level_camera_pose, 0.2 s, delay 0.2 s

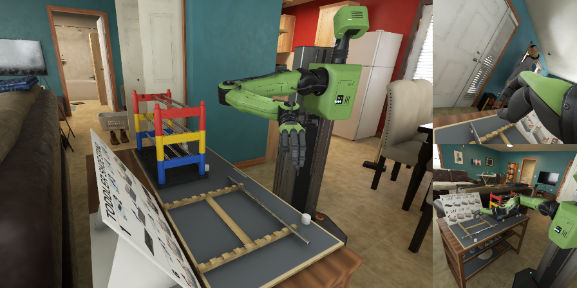R 224 249 554, -6 79 -61, -26 -60 -75, 17, tips 15 31 124, 24 63 126, 6 63 125, -10 40 66. Base. Camera 441, 1 34 94, 100 -3 0
R556562388494579439474440425017t500500500i500500500m500500500r500500500 B500500500

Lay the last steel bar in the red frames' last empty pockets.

R548575394482586451449450430018
